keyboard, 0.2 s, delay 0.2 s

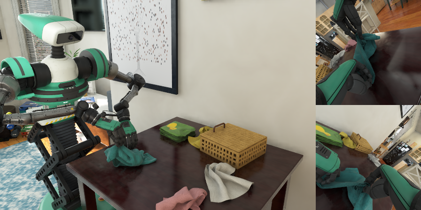R -184 502 988, 26 96 -4, 96 -26 -10, 2, tips 16 35 125, 22 52 126, 6 53 126, -12 47 122, -28 49 110. L -178 599 1117, 3 99 -11, -34 11 93, 0, tips 16 -45 120, 21 -58 123, 4 -60 124, -12 -60 122, -28 -61 109. Camera 1352, -1 32 95, 100 3 0

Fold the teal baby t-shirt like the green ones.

R> x2 L> z9 middle 0 1 1 ring 0 -2 0 little 0 -2 0
